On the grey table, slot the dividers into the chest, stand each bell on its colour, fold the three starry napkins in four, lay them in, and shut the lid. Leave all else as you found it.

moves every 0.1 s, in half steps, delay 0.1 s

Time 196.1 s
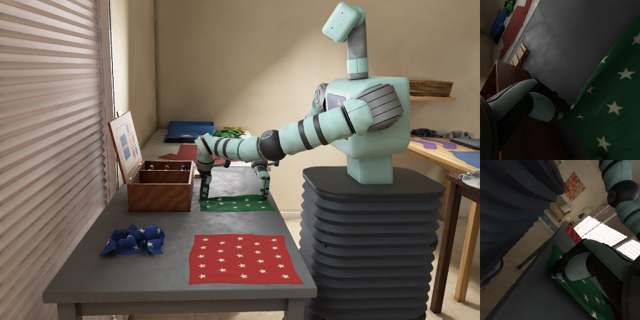C513 R527613583502597474507474404000t511533605i518541605m502542606e573574668 L471613579492596473510474404000t512464604i521459605m503457605e527552519

R502496501t502484499i500520500m501519499 L504494499t500519501i497484500m501485500e494488500
R502494501t502482500i499519499m501517499 L504494501t501520501i498481500m501485500e497490503
Rt500490500i499510500m501507499 Lt500511500i498488500m501492500e497492503
R502496501i500503500 L504494499t500504500i499494500m500496500
R500496500 L504494499i500499500
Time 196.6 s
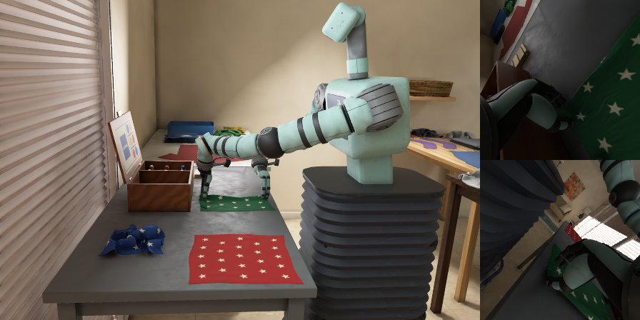C513 R527612584502597474507474404032t513517604i517562605m503562605e573574668 L471612580492596473510474404032t513483605i517438606m504439605e525550518

Lt500499500
R503496499
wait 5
R501496496
hold
hold
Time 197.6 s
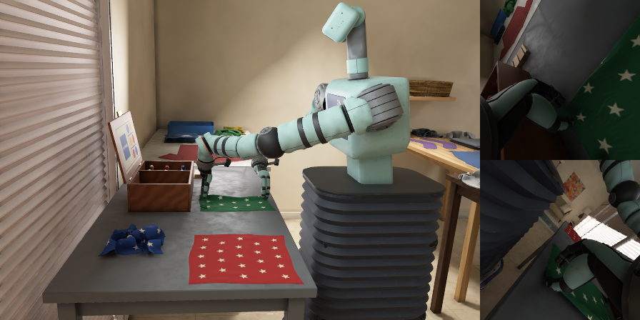C513 R527612584502597474507474404033t512517604i518562605m503562605e573574668 L471612580492596473510474404031t513483605i518438606m503439605e525550518

hold
R501494511t500497500i500504500m500504500 L505492510499500504500t500504500i500496500m500496500e496488505
R500490521 L511486520500498506500e494484505
R498480527504504499500t500497500 L513478519505496504500i500497500e495492490
R494472525511506499500 L517470514512494502500e493498475
